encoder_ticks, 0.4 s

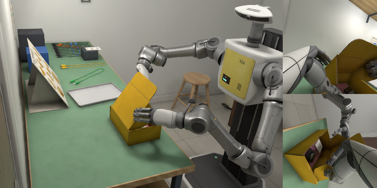R joints 56 51 -48 121 57 -52 -31, 672 -68 936, 71 8 -70, -10 99 2, 0, tips 16 32 133, 23 45 132, 6 47 133, -12 48 130. L joints 25 27 -10 118 48 -52 50, 680 131 934, 23 -84 -49, -93 -4 -37, 76, tips 11 -4 134, 25 -97 136, 7 -97 136, -11 -98 132. Torso joints 588. Base. Camera 1099 1002 1510, -37 -82 -44, -92 38 7
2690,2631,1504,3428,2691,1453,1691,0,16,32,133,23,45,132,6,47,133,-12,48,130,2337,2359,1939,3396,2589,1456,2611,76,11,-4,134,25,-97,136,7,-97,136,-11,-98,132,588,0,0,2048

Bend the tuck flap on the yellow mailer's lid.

2689,2632,1504,3427,2694,1454,1688,0,17,59,122,17,24,118,6,43,131,-11,48,130,2340,2342,1930,3403,2556,1443,2633,64,12,-6,134,25,-87,136,7,-89,136,-11,-94,132,588,0,0,2048
